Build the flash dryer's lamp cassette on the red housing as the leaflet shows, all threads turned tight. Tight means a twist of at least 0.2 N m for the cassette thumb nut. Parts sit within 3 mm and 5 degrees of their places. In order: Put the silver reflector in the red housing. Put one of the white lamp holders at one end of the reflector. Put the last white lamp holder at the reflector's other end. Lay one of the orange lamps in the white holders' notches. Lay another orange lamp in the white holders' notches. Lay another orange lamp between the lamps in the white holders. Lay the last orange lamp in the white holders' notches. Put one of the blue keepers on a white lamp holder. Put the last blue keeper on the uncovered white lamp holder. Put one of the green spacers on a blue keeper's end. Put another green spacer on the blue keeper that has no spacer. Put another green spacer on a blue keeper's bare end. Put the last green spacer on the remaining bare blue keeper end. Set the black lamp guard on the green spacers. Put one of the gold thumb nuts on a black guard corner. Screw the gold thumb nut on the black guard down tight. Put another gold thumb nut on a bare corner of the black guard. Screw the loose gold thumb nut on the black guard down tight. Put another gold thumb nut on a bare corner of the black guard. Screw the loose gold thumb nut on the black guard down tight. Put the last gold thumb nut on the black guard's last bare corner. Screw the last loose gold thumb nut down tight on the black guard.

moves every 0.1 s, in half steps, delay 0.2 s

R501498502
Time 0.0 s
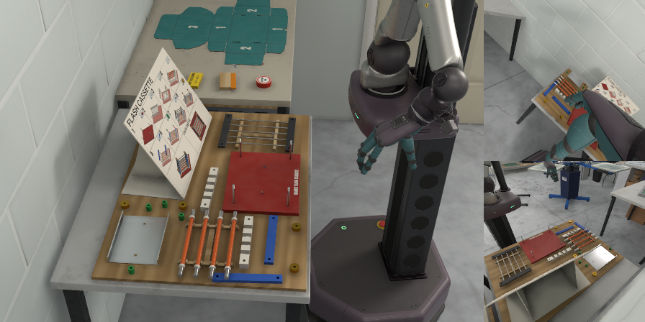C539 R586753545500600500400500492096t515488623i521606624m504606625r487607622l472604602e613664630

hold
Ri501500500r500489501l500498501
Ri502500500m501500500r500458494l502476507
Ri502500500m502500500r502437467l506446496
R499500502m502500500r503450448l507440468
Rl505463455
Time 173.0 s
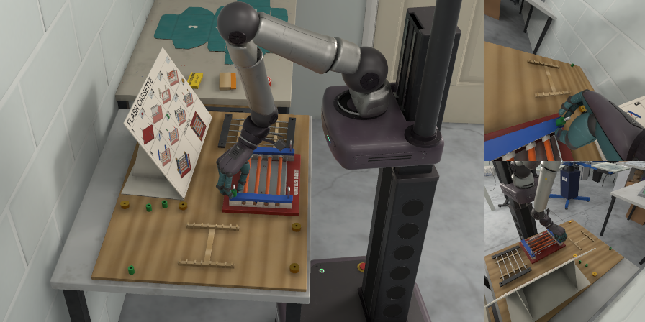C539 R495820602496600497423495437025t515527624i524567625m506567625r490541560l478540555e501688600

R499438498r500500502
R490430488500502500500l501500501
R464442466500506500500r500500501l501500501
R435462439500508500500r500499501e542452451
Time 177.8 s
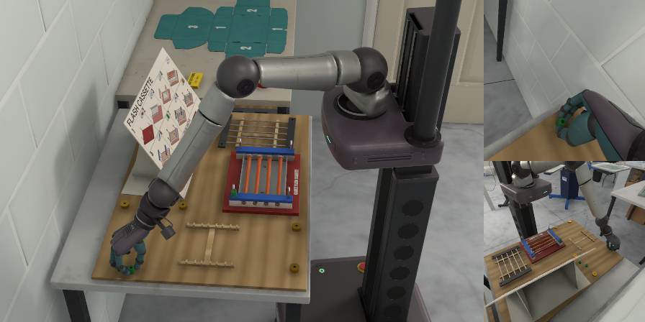C539 R428831541499600500409500459013t515533624i524560626m506560625r490540566l478539560e500708574

Rt501508497i499495498m500497498l501500499
Rt502516495i498492497m500495497r500500497l501500497
Rt502517495
Rt501514496r500500497l501500497
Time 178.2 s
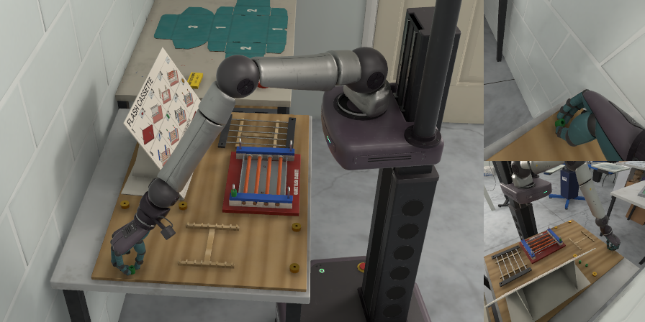C539 R428831541499600500409500459010t515532625i524558625m506556626r490540566l478539560e500708574

Ri499491497r500500497l501501497
R501494502m499495497
R501480502i498491497r500500497l500500498
R504462505i498492497r500501497l500500498
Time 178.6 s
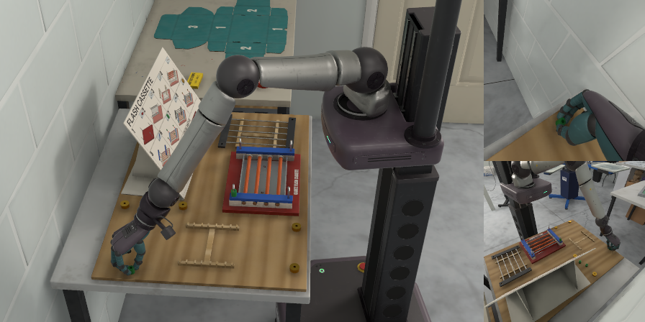C539 R428831541500600500409500459007t515535624i524557626m506557625r490540562l479539556e500708574

R514444521500502500500
R528434542500504500500
R547438572499510498500t501514495r500501498l500501499
R562450595499514498500m500494498e538424481
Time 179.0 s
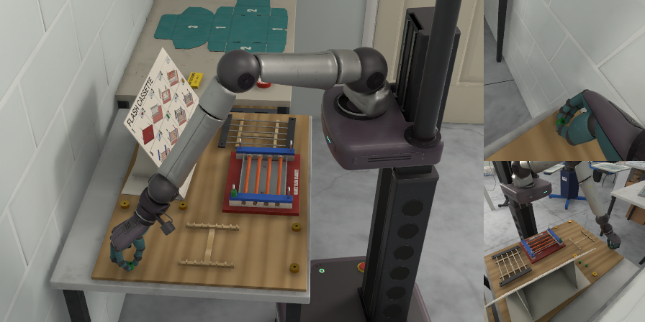C539 R428827542499600500409500459006t515536624i525556625m506556624r490540559l479540553e501703575

R570464611500518500500t501515495i497492497l500501499e539436477
R574474616500518500500t502517494i497491497m500493497r500501499l500501499e534448480
R575480620500518500500t502518493i497490496m500492496e524456497
R575482622500516500500i498489496r499501499l500501499e518464505
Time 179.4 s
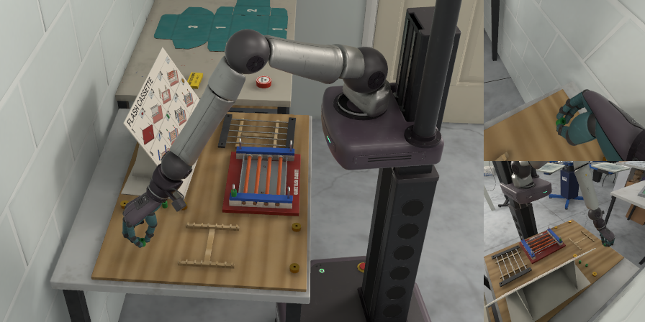C539 R437818555500600500406500466006t515536624i524556625m506557625r490541557l478541552e507690573

R577484622500514500500r499501499e513468515
R577484620500514500500e506472521
R577484620499514498500e502474529
R576484618499514498500e498478536
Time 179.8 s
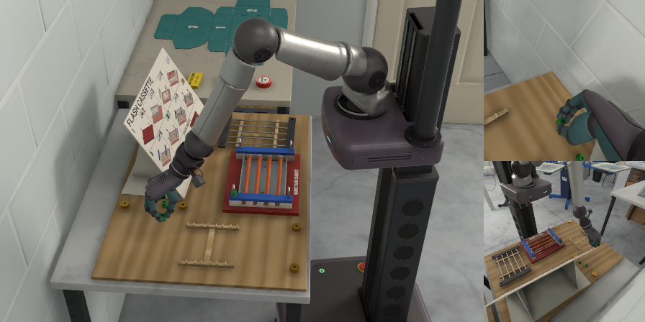C539 R449815575499600500403499475006t515537624i524556626m506557625r490542556l478542551e510683573

R576486618499514498500
R575484620500514500500
R577484620500514500500
R577484620500514500500
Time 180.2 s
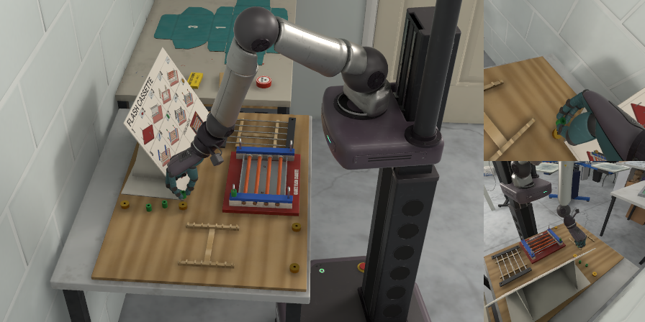C539 R462812595500600500401500483005t515537624i525556626m506557625r490543556l478542551e511679578

R576486618499516498500
R577486620499516498500e487496564
R576486618500514500500
R576484618500514500500
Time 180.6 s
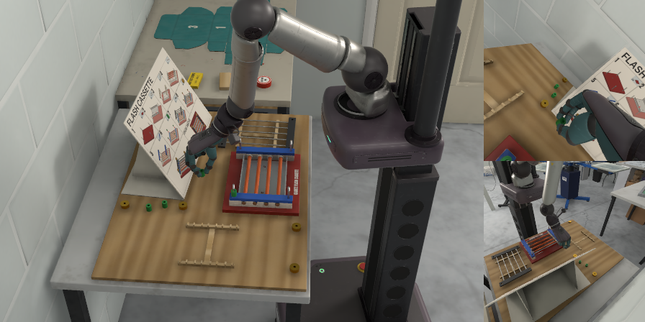C539 R474810615500600500400500491005t515537624i525556626m506557625r490543556l478542551e509677588

R576486618500516500500
R576488618500518500500
R572492611500516500500
R565496600501514498500
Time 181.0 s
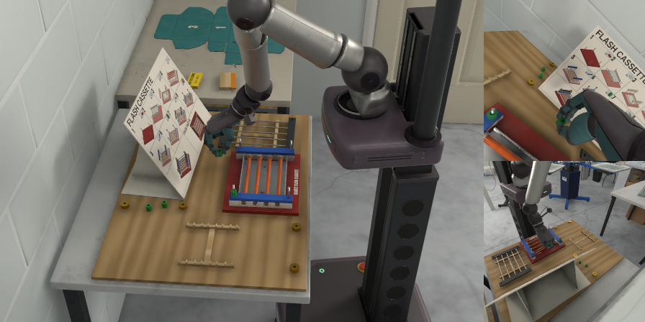C539 R487807635500600500400500500005t515537624i525556626m506557625r490543556l478542551e506677601

R553504579501510498500e492522560
R536508556500506500500e489524544
R522508533
R511504516500502500500
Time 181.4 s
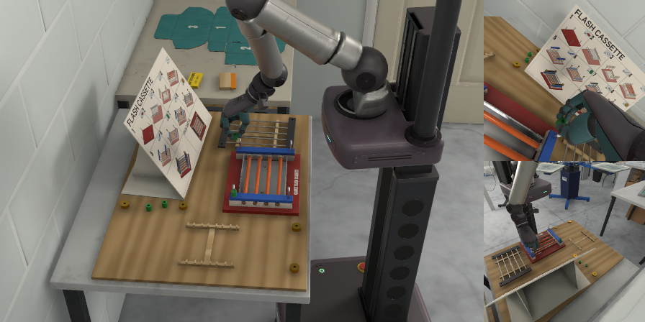C539 R497807652500600500400500509005t515537624i525556626m506557625r490543556l478542551e505679614

Rt502517494i497488495m500491496
hold
hold
hold
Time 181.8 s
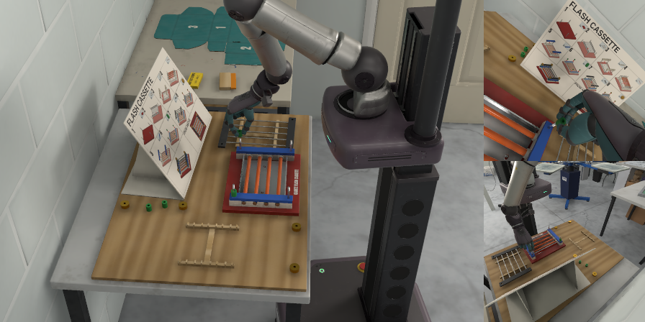C539 R500808656500600500401500510005t515536624i525556625m506557625r490543556l478542551e504682618

hold
R502500499
R501500498
hold
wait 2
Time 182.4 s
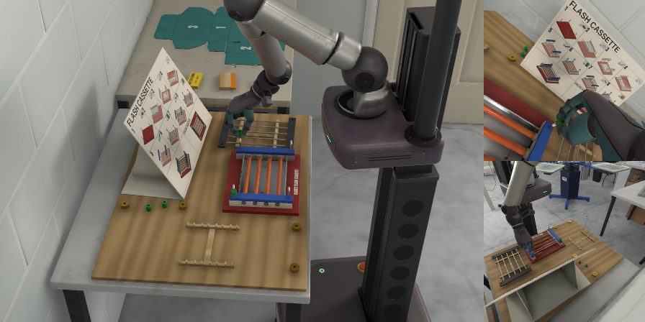C539 R500808656500600500401500510006t515536624i525556625m506557625r490543556l478542551e504682618

hold
R504500499501500504500
R506502498502498506500
hold
R503504497
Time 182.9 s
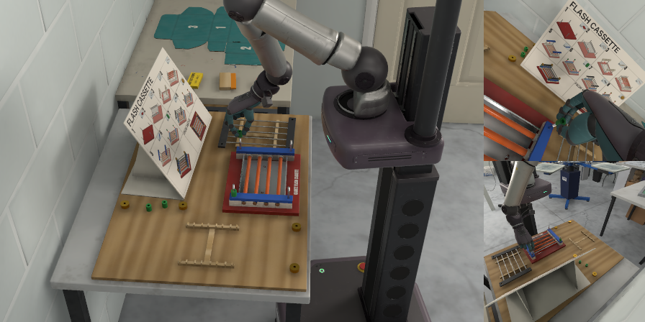C539 R500808655499600500401499510006t515536624i525556625m506557625r490543556l478542551e504682617

R503506497501500502500
R504510499
R502512499
R502514501
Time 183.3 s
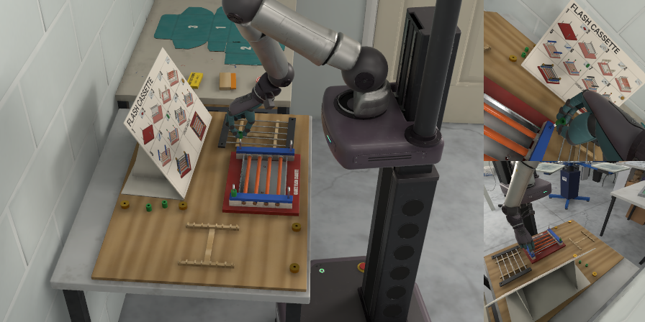C539 R500809655498600501400498509006t515536624i525556625m506557625r490543556l478542551e503683618

R502514499
R502514499t503518494
R502514499
R502514499
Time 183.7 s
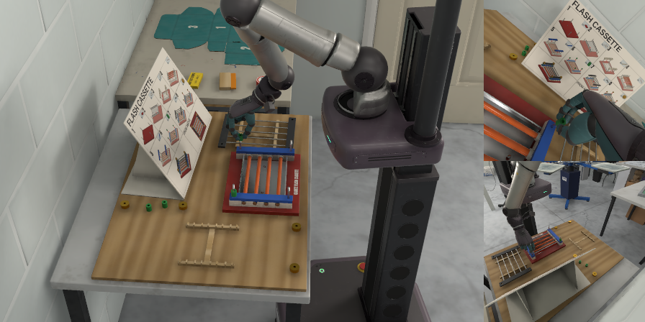C539 R500811655497600501400497510006t515536624i525556625m506557625r490543556l478542551e502686619

R502514499
R502514499
R502514499
R502498499
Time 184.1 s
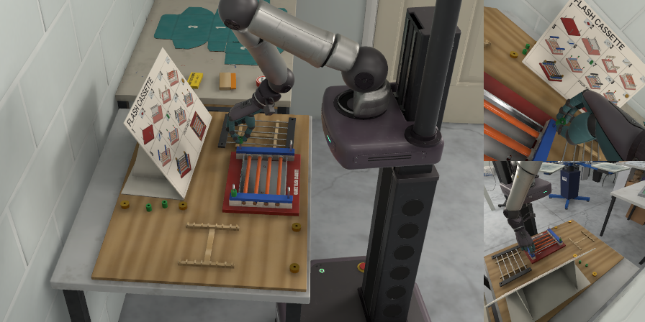C539 R500814655497600501400497510006t515536624i525556625m506556625r490543556l478542551e501688620

hold
hold
hold
hold
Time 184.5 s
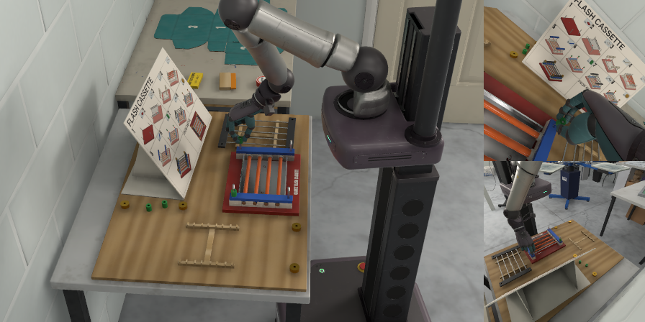C539 R500814655497600501400497510006t515536624i525555625m506556625r490543556l478542551e501689620

hold
R502498501
R501500502499500502500
R501502502497500505500
R501502502
hold
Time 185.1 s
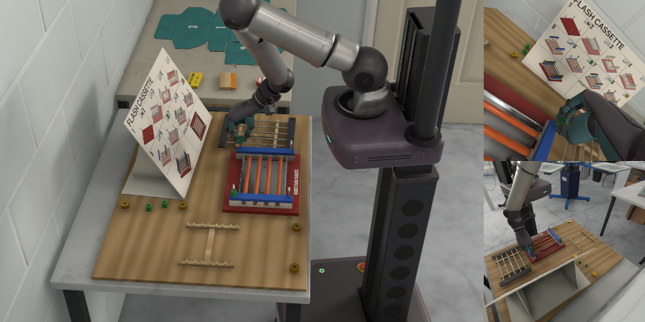C539 R500814655497600500401497510006t515536624i525555625m506556625r490543556l478542551e501688620

R502500499500500500500
R504502499
R504506499
R502510499t503519493m499492496
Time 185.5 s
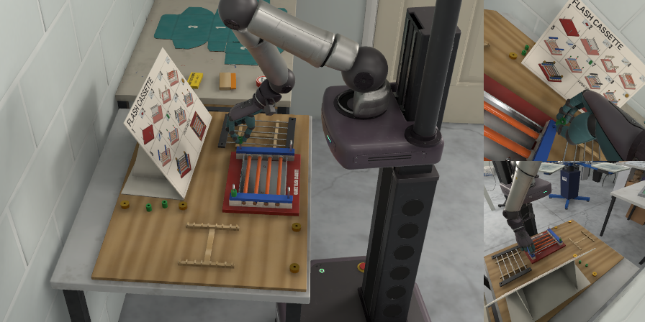C539 R500814655496600500401496510006t515536624i525555625m506556625r490543556l478542551e501689622

R502512499
R502514499
R502514499
R502514501
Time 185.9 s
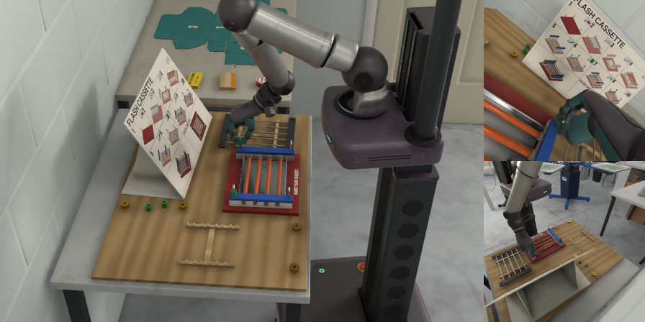C539 R500816655496600500401496510005t515536624i525555625m506556625r490543556l478542551e500691622

R502514499
R502514499
R500512500
R501510502
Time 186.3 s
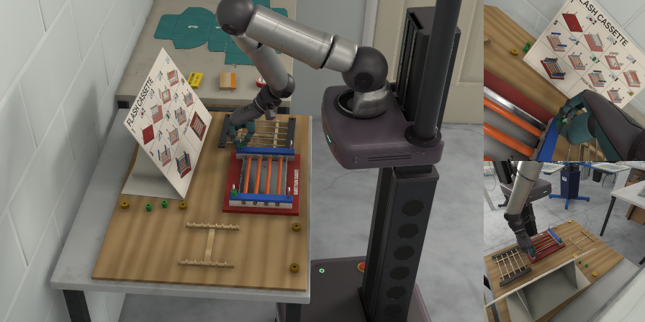C539 R500818655496600500401496510005t515536624i525555625m505556625r490543556l478542551e499693623

hold
hold
R502500499
hold
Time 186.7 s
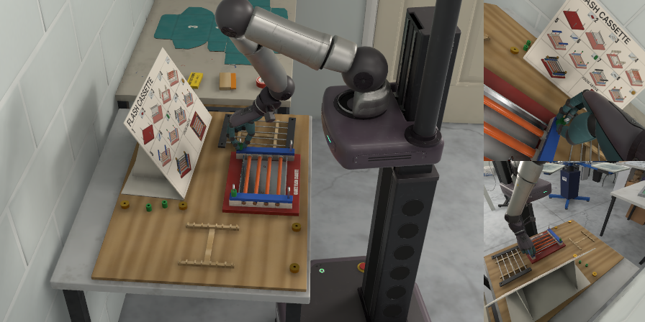C539 R500820655496600500401496510005t515536624i525555625m505556625r490543556l478542551e499695623

hold
Rt502513496i497493498m500495498
Rt500503499i499498499m500499499
Rt500498500i500501500m500502500
Rt500496500i501503500m500504500
Rt500494500i501507500m500507500r500500501l500500501
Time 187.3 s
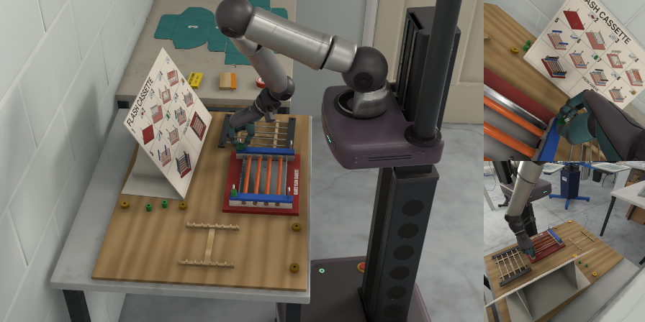C539 R500820655496600500401496510007t515535624i524557625m505557625r490543556l478542551e499695623

Rt500493500i500510500m500509501r500500503l500498504
Rt500496500i499507500m501506501r500499504l500499503
Ri499503500r500498507l501499504
Ri499500500r500500504
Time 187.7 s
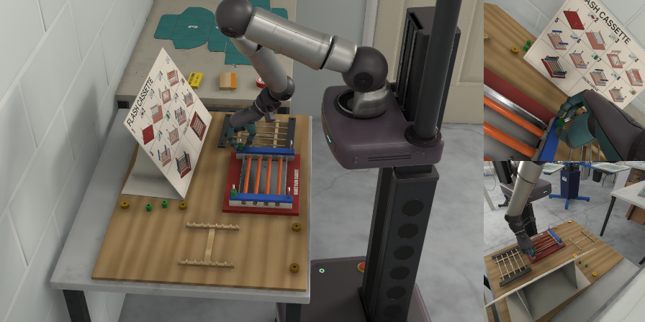C539 R500820655496600500401496510023t515528624i525565625m506565625r490542558l478541553e499695623

Rr500501503l501498504
R502494499r500500502
R502478499r500500502l501499503
R501460498
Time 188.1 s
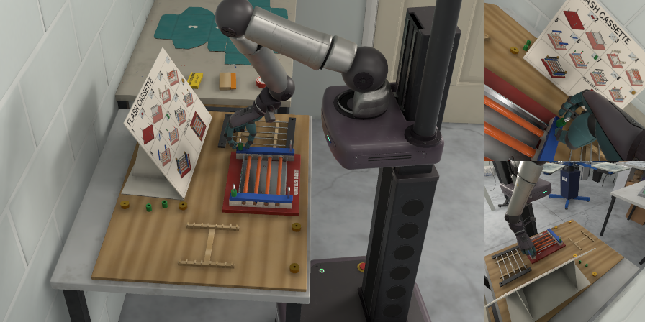C539 R500820655496600500401496510024t515527624i524566625m506566626r490542563l478539557e499695623

R500446492500502500500r500499501
R492444477500508500500r500499501e521438457
R478462442500516500500e517448425
R465482410500526500500e512462393
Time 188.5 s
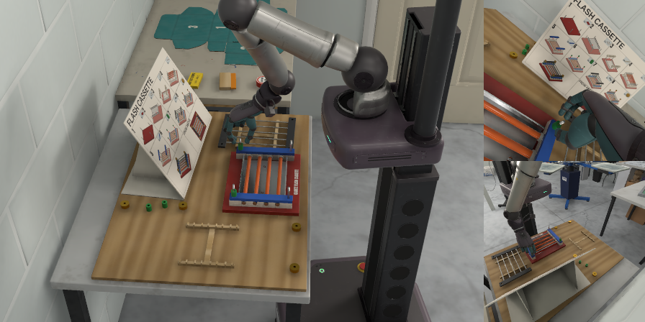C539 R500814655496600500401496510024t515527624i524566625m506566626r490541565l479539559e501690622

R456498386500532500500
R455504375499536498500
R454506372499538498500
R456506371499538498500
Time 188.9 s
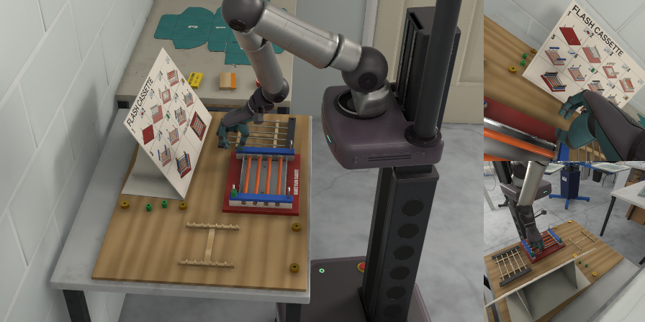C539 R494811640496600500403496525024t515527624i524566625m506566626r490541566l479539559e503682607

R453506370500538500500
R454506372500538500500e571504331
R454508372499538498500e588518324
R452508372499538498500e607538317
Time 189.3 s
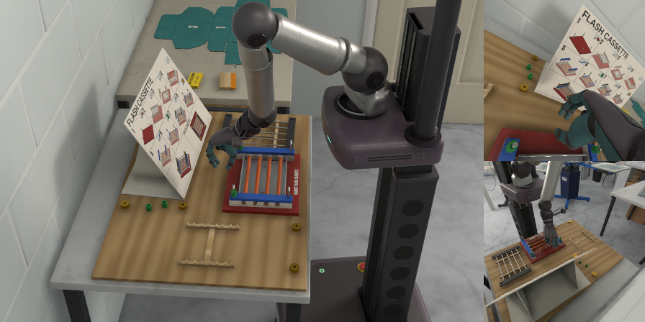C539 R486812619497600501411497545024t515527624i524566625m506566626r490541566l479539559e509679582

R453508374499538498500
R447506378498538501500
R441506386496540501500e667662315
R432504396496542501500e640682361
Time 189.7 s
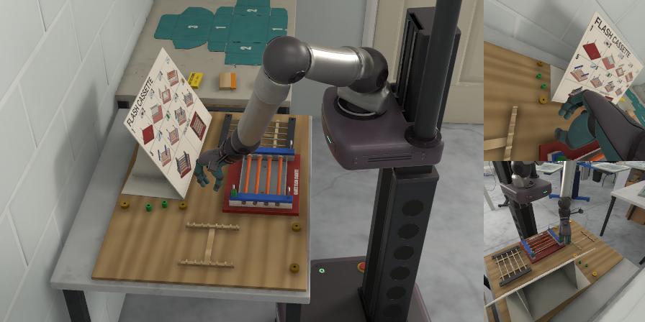C539 R477813599499600502423498564024t515527624i524566625m506566626r490541566l479539559e525684552

R421504418498544501500
R414504451500544500500
R406506497499544498500
R398508535499544498500
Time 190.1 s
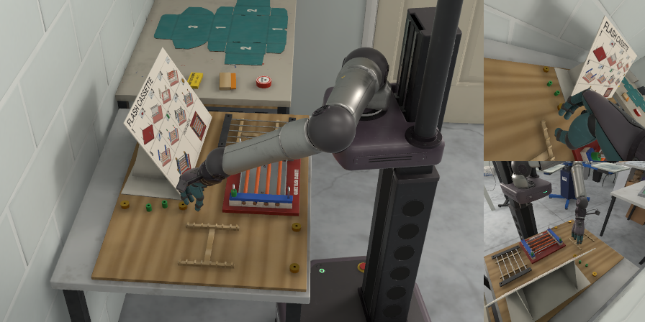C539 R465815582499600501441499581024t515527624i524566625m506566626r490541566l479539559e548711526

R396508566499544498500
R400510580498542501500
R411510583498540501500
R425512573498534501500
